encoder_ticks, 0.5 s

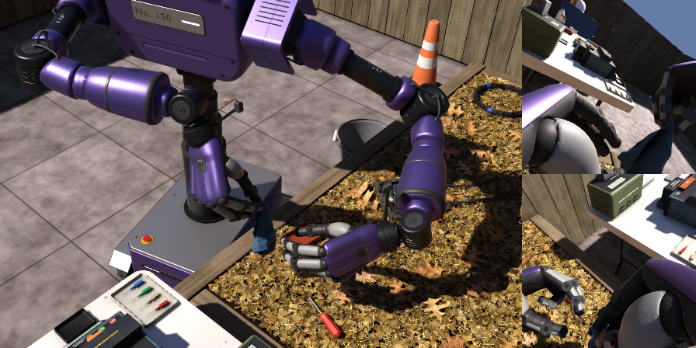R joints 96 -16 -93 84 -106 61 -71, 482 462 863, -48 45 -76, 88 20 -44, 0, tips 26 70 218, 42 88 220, 11 89 220, -18 75 98, -39 73 89. L joints -31 56 28 96 139 -69 -18, 466 585 765, -14 -93 -35, -99 15 0, 36, tips 26 -51 218, 41 -113 219, 11 -113 219, -17 -71 116, -37 -69 104. Torso joints 345. Camera 1665 1085 2066, -69 -35 -63, -45 89 0
3136,1870,987,3007,840,2738,1242,0,26,70,218,42,88,220,11,89,220,-18,75,98,-39,73,89,1694,2684,2368,3135,3626,1268,1839,36,26,-51,218,41,-113,219,11,-113,219,-17,-71,116,-37,-69,104,345

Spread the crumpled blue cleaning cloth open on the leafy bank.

3132,1871,991,3020,823,2790,1476,0,28,88,211,39,79,216,10,80,215,-17,75,98,-38,73,89,1671,2637,2387,3149,3645,1315,1857,36,27,-51,218,41,-113,220,11,-113,219,-17,-71,116,-37,-68,103,344
